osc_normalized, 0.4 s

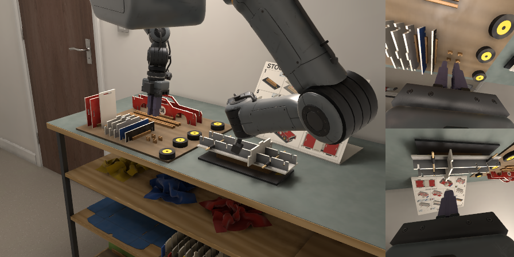R 318 -19 181, 62 55 -56, -67 75 0, 0. L 191 436 113, -15 -7 -99, 40 -91 0, 15. Base. Camera -360 -893 610, 44 82 -37, 88 -47 0

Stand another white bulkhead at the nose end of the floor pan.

[0.000, 0.000, 0.000, 0.000, 0.000, 0.000, 0.99, -0.303, 0.506, -0.003, 0.049, -0.124, 0.000, 0.67, 0.000, 0.000, 0.000]
